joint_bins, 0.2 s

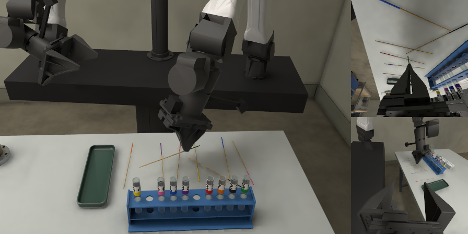R joints -7 -33 162 25 26 116, 248 -150 179, 29 87 -39, 95 -30 4, 75. L joints 28 20 112 26 78 -30, 395 108 45, 21 -35 -91, 87 50 1, 1. Camera 964 113 537, -81 -5 -58, -7 100 1

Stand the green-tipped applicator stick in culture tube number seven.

128 128 128 128 128 128 255 135 120 122 139 147 112 0
